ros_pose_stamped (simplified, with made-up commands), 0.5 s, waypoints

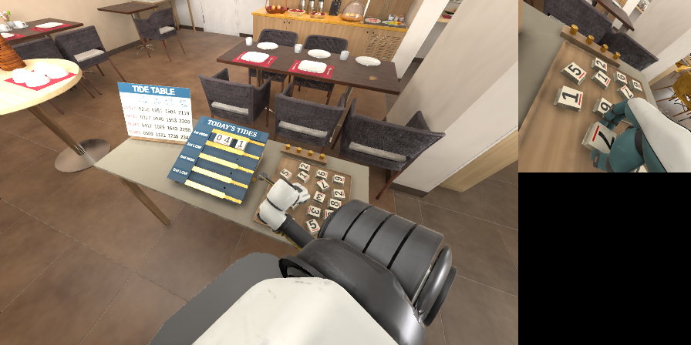R 245 -388 44, 0 0 -100, 10 -99 0, 35, tips 15 23 124, 24 73 125, 6 73 125, -10 40 61, -21 40 55. Base. Head -40 50. Camera 62 -53 674, 47 -41 -78, -64 -77 2
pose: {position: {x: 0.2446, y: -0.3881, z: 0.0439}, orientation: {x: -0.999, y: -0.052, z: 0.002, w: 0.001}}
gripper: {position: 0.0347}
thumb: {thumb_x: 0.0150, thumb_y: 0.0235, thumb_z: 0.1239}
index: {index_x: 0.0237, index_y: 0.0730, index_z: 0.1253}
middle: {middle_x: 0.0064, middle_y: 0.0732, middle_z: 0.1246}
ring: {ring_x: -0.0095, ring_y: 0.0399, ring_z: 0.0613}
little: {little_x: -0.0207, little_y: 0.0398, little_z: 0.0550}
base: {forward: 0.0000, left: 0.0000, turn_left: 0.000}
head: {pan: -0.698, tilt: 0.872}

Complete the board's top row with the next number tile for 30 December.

pose: {position: {x: 0.3131, y: -0.3906, z: 0.1052}, orientation: {x: -0.948, y: -0.312, z: 0.060, w: -0.015}}
gripper: {position: 0.0202}
thumb: {thumb_x: 0.0173, thumb_y: 0.0437, thumb_z: 0.1182}
index: {index_x: 0.0225, index_y: 0.0611, index_z: 0.1231}
middle: {middle_x: 0.0061, middle_y: 0.0631, middle_z: 0.1218}
ring: {ring_x: -0.0094, ring_y: 0.0408, ring_z: 0.0569}
little: {little_x: -0.0207, little_y: 0.0400, little_z: 0.0521}
base: {forward: 0.0000, left: 0.0001, turn_left: 0.000}
head: {pan: -0.695, tilt: 0.870}
